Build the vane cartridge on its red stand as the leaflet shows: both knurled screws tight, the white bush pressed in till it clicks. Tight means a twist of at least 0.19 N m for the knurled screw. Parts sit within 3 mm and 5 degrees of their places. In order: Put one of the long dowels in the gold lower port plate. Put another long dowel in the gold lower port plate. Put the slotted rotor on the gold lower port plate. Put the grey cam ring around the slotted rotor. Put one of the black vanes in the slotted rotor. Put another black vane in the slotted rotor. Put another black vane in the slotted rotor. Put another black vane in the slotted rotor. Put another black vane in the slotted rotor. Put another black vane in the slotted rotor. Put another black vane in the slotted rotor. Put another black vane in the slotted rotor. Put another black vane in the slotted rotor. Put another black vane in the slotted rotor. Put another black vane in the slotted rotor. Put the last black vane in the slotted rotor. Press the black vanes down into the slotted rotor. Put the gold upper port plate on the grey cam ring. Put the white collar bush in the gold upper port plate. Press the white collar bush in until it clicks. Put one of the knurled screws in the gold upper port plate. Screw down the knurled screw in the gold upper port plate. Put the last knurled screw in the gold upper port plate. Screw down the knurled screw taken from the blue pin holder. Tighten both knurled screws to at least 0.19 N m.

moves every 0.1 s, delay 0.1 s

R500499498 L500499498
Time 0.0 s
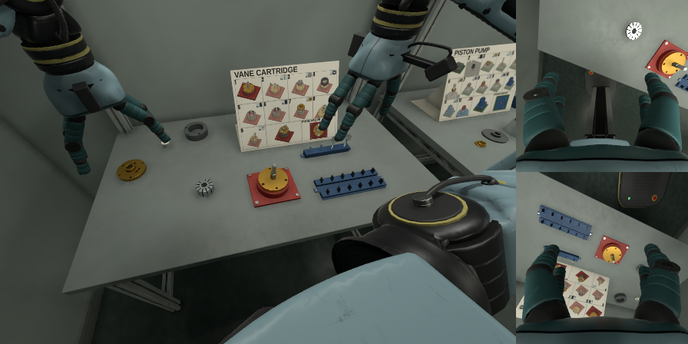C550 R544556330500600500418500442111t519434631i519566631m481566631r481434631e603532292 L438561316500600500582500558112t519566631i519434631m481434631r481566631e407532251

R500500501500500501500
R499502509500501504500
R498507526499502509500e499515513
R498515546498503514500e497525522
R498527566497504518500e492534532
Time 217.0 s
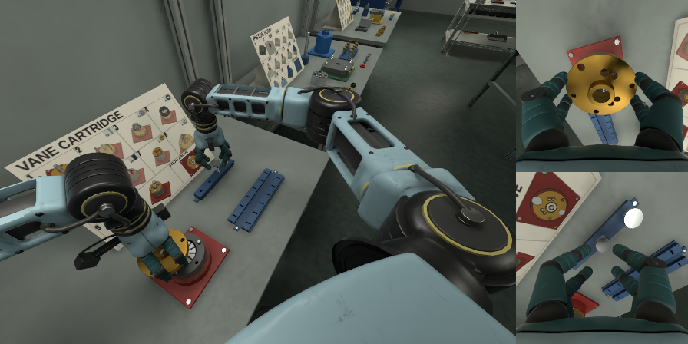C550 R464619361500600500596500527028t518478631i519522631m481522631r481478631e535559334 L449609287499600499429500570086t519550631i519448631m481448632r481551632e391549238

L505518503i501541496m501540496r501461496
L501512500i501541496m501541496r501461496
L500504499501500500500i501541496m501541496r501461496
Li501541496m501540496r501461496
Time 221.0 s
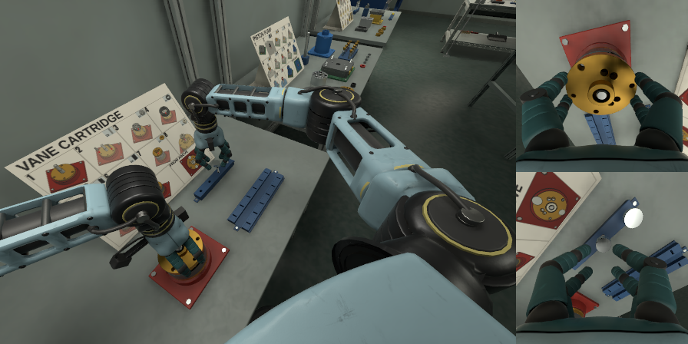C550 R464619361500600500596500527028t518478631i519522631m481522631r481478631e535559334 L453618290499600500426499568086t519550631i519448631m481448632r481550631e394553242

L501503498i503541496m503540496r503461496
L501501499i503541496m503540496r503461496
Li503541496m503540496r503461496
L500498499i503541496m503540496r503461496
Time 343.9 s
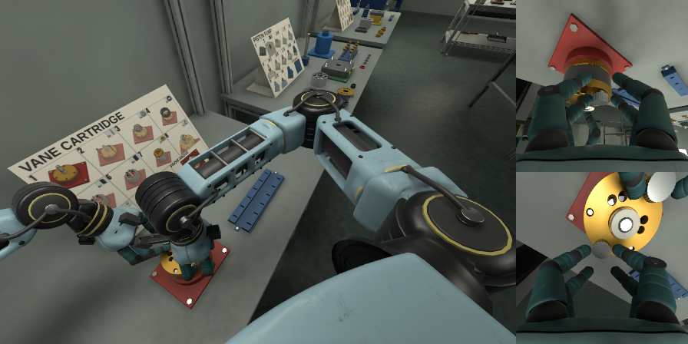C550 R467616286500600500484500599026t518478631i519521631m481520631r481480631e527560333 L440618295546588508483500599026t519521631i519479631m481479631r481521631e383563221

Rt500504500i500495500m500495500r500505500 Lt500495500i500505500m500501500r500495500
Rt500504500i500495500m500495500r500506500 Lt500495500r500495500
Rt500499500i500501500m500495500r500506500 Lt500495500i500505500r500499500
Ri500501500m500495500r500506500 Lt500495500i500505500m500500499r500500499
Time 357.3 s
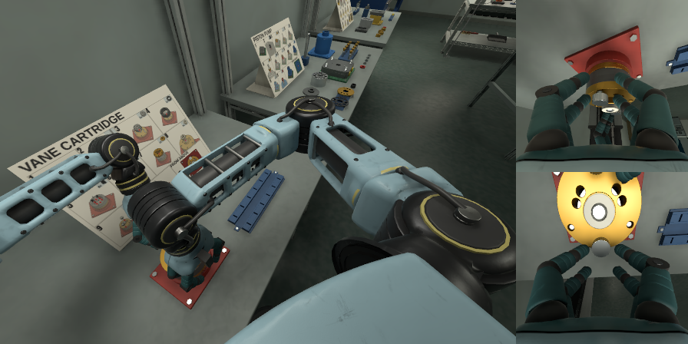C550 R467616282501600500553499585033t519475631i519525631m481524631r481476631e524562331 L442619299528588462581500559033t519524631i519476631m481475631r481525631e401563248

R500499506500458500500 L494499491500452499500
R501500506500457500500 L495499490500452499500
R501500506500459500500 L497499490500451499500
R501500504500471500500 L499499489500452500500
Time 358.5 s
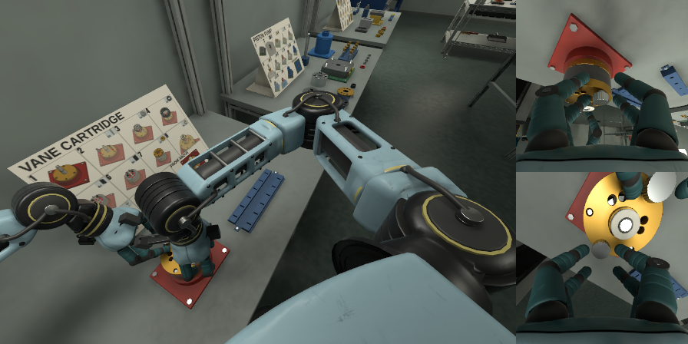C550 R467616286500600500483500599033t519475631i519525631m481524631r481476631e527561333 L440618295546588508483499599033t519524631i519476631m481475631r481525631e383564221

hold
L500499498
R501499499 L499499497
hold
R500499498
hold
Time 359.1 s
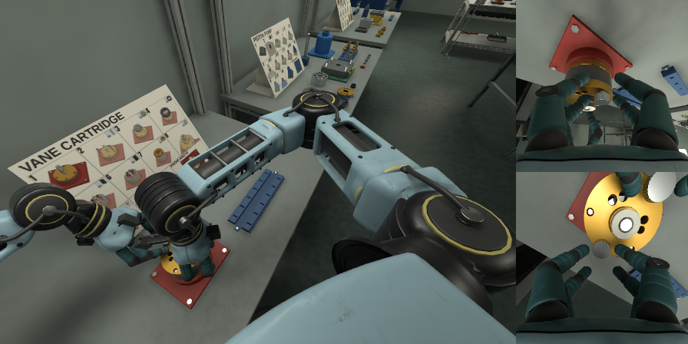C550 R467616285500600500484500599033t519475631i519525631m481524631r481476631e527560333 L440618294546588508483499599033t519524631i519476631m481475631r481525631e383564220

hold
hold
Rt500505500i500496500m500495500r500506500 Lt500495500i500505500m500505500r500496500
hold
Rt500505500i500496500m500495500 Lt500495500i500505500m500505500r500496500
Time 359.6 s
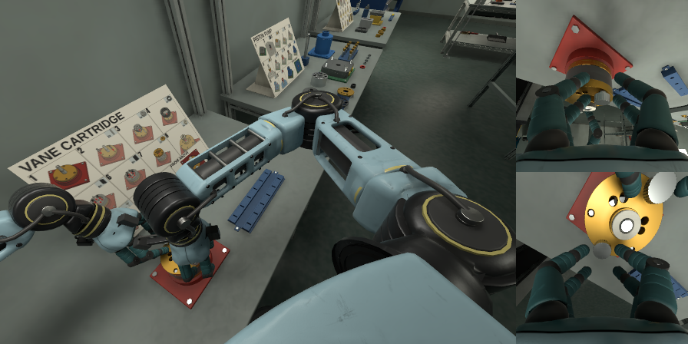C550 R467616285500600500484500599031t519476631i519524631m481524631r481477631e527560333 L440618294546588508484499599032t519523631i519476631m481476631r481524631e383564220

Rt500505500i500496500m500495500r500506500 Lt500495500i500505500m500505500r500496500
Rt500505500i500496500m500495500r500506500 Lt500495500i500505500m500505500r500496500
Rt500501500i500496500m500495500r500506500 Lt500495500i500505500m500505500r500496500
Rt500499500i500501500m500495500r500506500 Lt500495500i500505500m500501500r500501500
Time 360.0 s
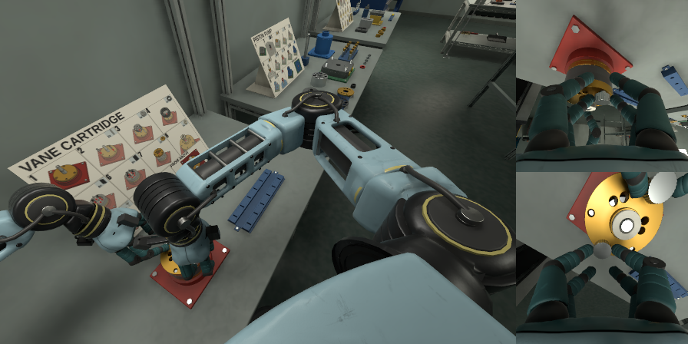C550 R467616285500600500483500599022t519482631i519520631m481518631r481484631e527560333 L440618294546588508484499599018t519517631i519482631m481481631r481520631e383564220

R501500500m500495500r500506500 Lt500495500i500505500r500501500
Rm500495500r500506500 Lt500495500i500505500m500500499
Rm500495500r500506500 Lt500495500i500505500
Rm500495500r500505500 Lt500495500i500505500
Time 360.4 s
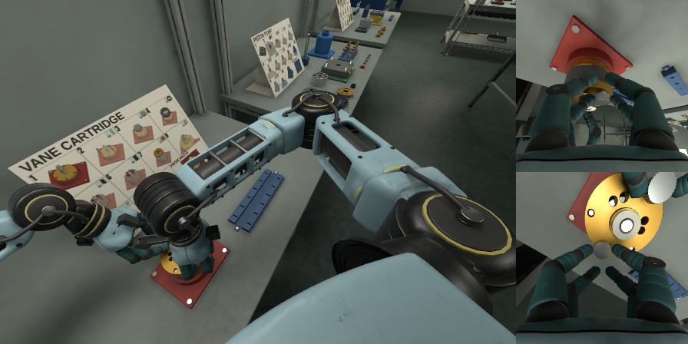C550 R467616285500600500484500599024t519480632i519521631m481512631r481490631e527560333 L440618294546588508484499599007t519511631i519488631m481481632r481521631e383564220

Rm500495500 Lt500495500i500505500
Rt500502500 Li500505500
Rt500511496i500485495m500486493r500515492 Lt500495497i500509496m500510497r500490497
Rt500520491i500471487m500473483r500528482 Lt500487492i500521487m500523490r500476490
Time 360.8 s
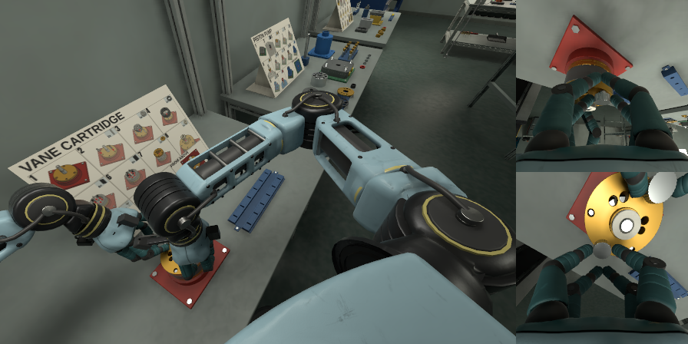C550 R467616285500600500484500599023t519481632i519521631m481508632r481494632e527560333 L440618294546588508484499599000t519506632i519492632m481481631r481521631e383564220

Rt500526486i500463479m500466473r500535472 Lt500479486i500532477m500534481r500465481
Rm500467474 Lt500478485i500533474m500536478r500463478
Ri500464479m500467474r500534473
Rm500467475 Li500532475
Rt500524488
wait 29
Ri500464478
hold
hold
hold
hold
hold
hold
hold
hold
hold
hold
hold
R501499499500508501500 L500499501500507500500
R502499498500515501500 L500499502500514500500
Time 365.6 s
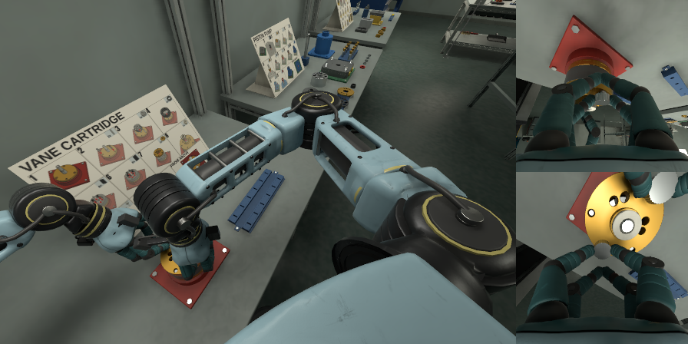C550 R467616285500600500483500599018t518484630i519518630m481506630r481496631e527561333 L440618294546588508484499599000t519504629i519495630m481484630r481517630e383564220

R502499497500520500500 L500499504499520500500
R501499496500522500500 L501499504500521500500
R501499496500522500500 L501499504500521500500
R501499496500521500500 L501499504500520500500
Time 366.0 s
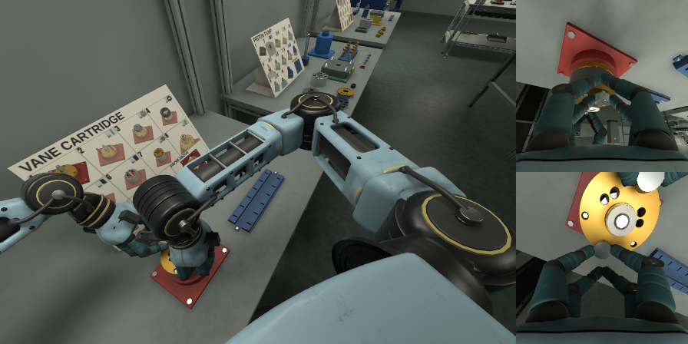C550 R467616284500600500505500600017t518484630i519518630m481506630r481496631e526561332 L439618295547588497506500600000t519504629i519495630m481484630r481517630e385564225

R501499497500515500500 L501499502500515500500
L501499501
hold
hold
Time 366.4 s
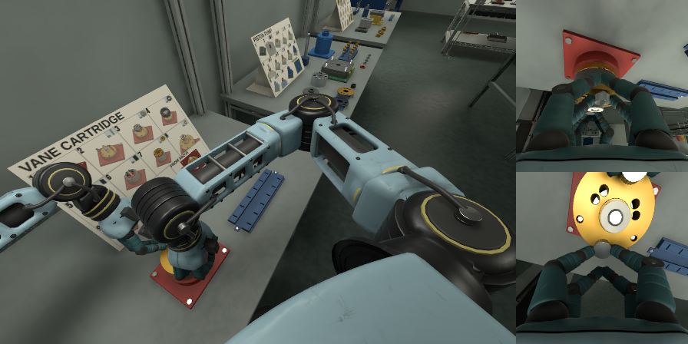C550 R467616283500600500520500598017t517484630i519518630m481506630r481496631e525562332 L440618296546588490522500598000t519504629i519495630m481484630r481517630e387565230

hold
Rt502523489i499464478
hold
Ri499464478
Ri499464478 L501499500500501500500
Ri499464478 L501499501500507500500
Ri499464478 L501499502500514500500
Ri498464478 L502499503500519500500
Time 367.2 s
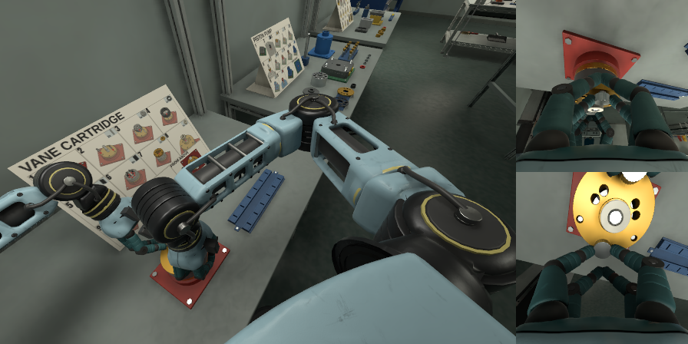C550 R467616283500600500520500598017t518484630i519518630m481506630r481496631e525562332 L440618296546588489522500597000t519504629i519495630m481484630r481517630e388565231

Ri498464478 L502499503500521500500
Ri498464478 L503499503500521500500
Ri498464477 L503499503501520500500
Ri498464477 L502499502501514501500
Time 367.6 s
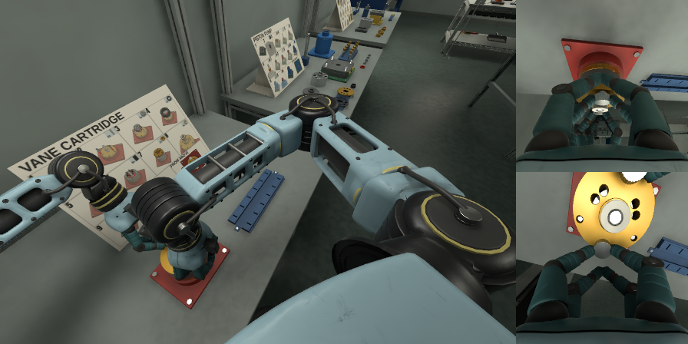C550 R467616283500600500520500598017t518484630i519518630m481506630r481496631e525562332 L440618297542588479545500589000t519504629i519495630m481484630r481517630e391565237

Ri498464477
Ri498464478 L501499500500503500500
Ri498464478
Ri498464477
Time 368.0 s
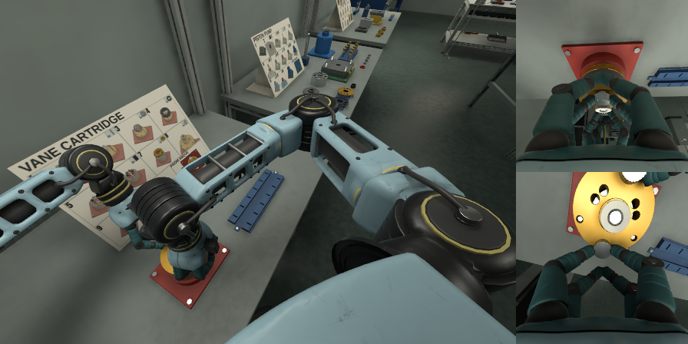C550 R467616283500600500520500598017t518484630i519518630m481506630r481496631e525562332 L440618298539588474556500583000t519504629i519495630m481484630r481517630e394564240

Ri498464477 L501499499
Ri498464477
Ri498464477
Ri498464477
Ri498464477 L501499499500501500500
Ri498464477 L502499500500507500500
Ri498464477 L503499502500514500500
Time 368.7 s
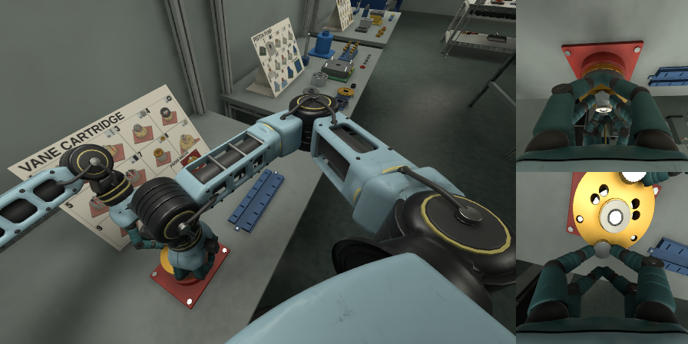C550 R467616283500600500520500598017t518484630i519518630m481506630r481496631e526562332 L440618298539588473557500582000t519504629i519495630m481484630r481517630e394564240

Ri498464477 L503499502500520500500
Ri498464477 L504499502500521500500
Ri497464477 L504499502500522501500
Ri497464477 L504499502500520501500
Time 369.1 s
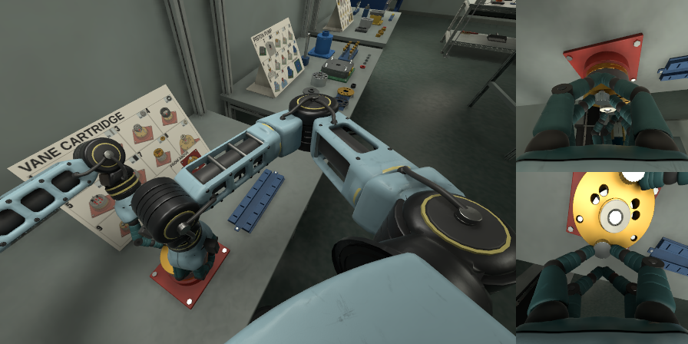C550 R467616283500600500520500598017t518484630i519517630m481506630r481496631e525562332 L441618298533588466571500570000t519504629i519495630m481484630r481517630e398564244

Ri497464477 L503499501501514500500
Ri497464477
Ri497464477
Ri497464477
